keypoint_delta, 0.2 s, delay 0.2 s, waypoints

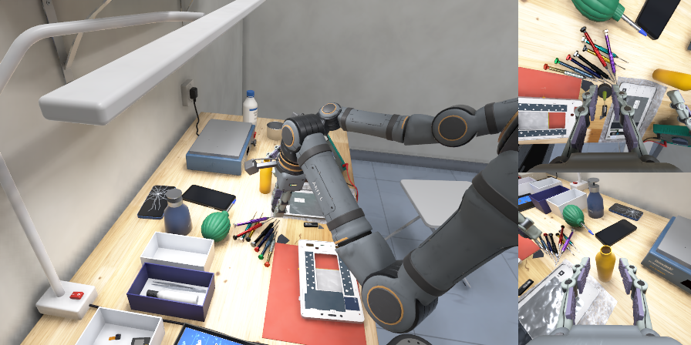R 58 507 803, -75 51 -42, -49 0 87, 51. L 65 503 615, -13 97 21, -13 -22 97, 23. Camera 1344, 2 55 83, 100 -4 0

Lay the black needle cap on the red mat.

R505467514527520494513521497 L503524449528513468500499484
